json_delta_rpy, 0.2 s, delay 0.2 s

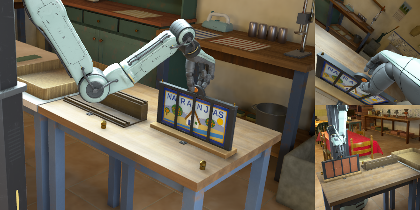R 568 -353 223, 9 -2 -100, 97 -23 9, 37, tips 20 28 149, 31 84 150, 8 84 149, -14 49 77. Base. Camera -867 -949 718, 83 44 -35, 49 -87 7

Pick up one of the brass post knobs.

{"arm": {"position": {"x": -19.3, "y": -13.4, "z": 8.8}}}
